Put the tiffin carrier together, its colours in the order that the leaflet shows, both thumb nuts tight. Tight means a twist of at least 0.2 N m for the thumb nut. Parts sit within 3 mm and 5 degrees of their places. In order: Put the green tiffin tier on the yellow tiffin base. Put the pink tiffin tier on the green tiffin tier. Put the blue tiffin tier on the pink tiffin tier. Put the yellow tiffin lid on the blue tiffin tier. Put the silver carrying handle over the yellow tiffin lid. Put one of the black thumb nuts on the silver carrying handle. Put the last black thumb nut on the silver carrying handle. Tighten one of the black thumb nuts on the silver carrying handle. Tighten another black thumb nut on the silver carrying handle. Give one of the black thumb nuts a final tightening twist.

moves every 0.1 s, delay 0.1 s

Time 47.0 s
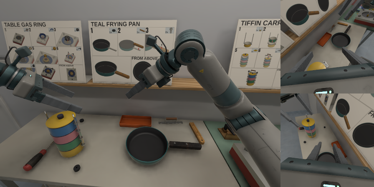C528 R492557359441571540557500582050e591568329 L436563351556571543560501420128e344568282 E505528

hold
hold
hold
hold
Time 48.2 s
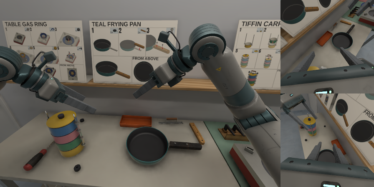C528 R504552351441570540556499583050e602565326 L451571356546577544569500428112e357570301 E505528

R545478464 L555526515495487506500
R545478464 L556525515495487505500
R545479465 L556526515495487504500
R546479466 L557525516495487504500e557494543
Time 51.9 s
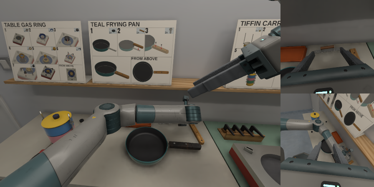C528 R538536325441571540557500582050e634550304 L552624397498571571600500503112e468574339 E505528

L498525526
L498521522
L498516516
L499509509
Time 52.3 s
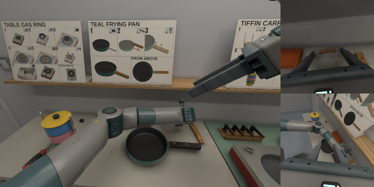C528 R538536325442571540557500582050e634550304 L551633405497571571600500503112e470578338 E505528

hold
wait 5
L499498499
hold
hold
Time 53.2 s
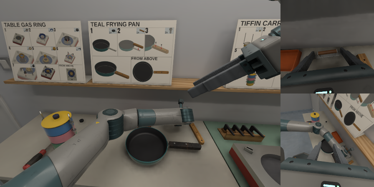C528 R538536325441571540557500582050e634550304 L551635407498571571600500503112e471579338 E505528

L499498499500500500460
L499498499500500500460
L499498499500500500460
L499499499500500499490
L497492496500500499490
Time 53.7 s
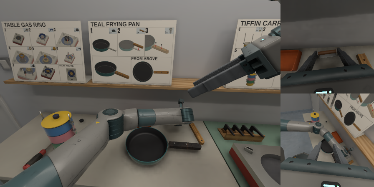C528 R538536325441571540557500582050e634550304 L551635407498571571600500503086e471579338 E505528

L494480491500501500490
L486468481500502500500
R498499498 L474463470500503500500
L464464462500503500500
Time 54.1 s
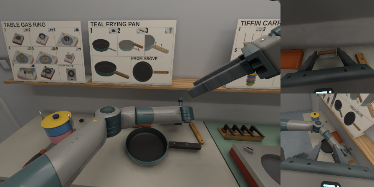C528 R538536325441571540557500582050e634550304 L550629404499571571600500502086e467577339 E505528

L459464459500503500500
L457465459499503500500
L456465461499503501500e455478506
L454465463e455464505
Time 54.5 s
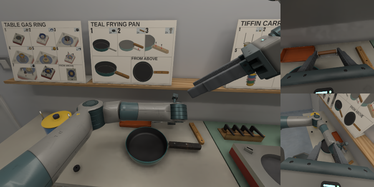C528 R538536325441571540557500582050e634550304 L537617391503570571600499497086e450572343 E505528

L452465465499502501500e457463502
Re500501500 L450465467e454465499
L448465470499501501500e452460496
L446466473e451461493
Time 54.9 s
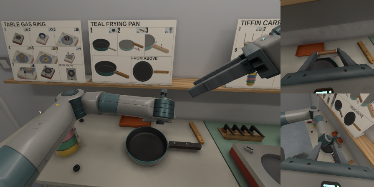C528 R538536325441570540557500582050e635550304 L519603377505571571600499494086e430557343 E505528

L444466477e448468490
L441468482499499500500e445476486
L439469487500498500500
L437470493500497500500
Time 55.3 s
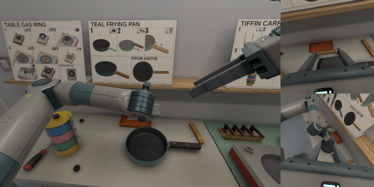C528 R538536325441570540557500582050e635550304 L502593370505571571600499493086e416548340 E505528

L436472499500496501500
L435475504499495501500e441491473
L435477509500495500500e443493469
L435478509500495500500e443495466
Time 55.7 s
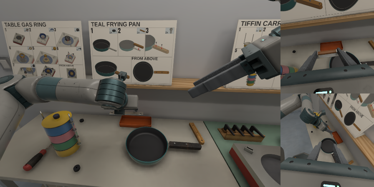C528 R538536325441571540557500582050e635550304 L480584369502571571600500497086e395543332 E505528

L435479508500496500500e443497462
L435480504500497500500e443500458
L434482500e445503454
L434483496e446506450
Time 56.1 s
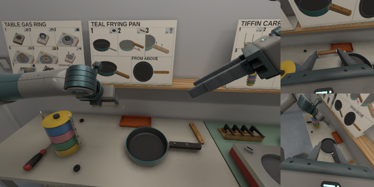C528 R538536325441571540557500582050e635550304 L455576372499571570600499502086e370542315 E505528

L435483492501501501500e447510446
L436485488500503501500e451514443
L437487484500505501500
L438489481500506500500
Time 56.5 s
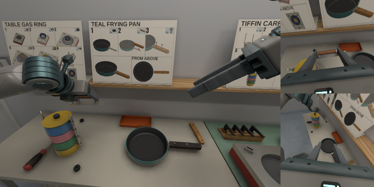C528 R538536326441571540557500582050e635550304 L434571370499571571600500501086e356544300 E505528

L440490478500507500500
L446493476500507500500
L454498477500507500500
L468506482500505500500
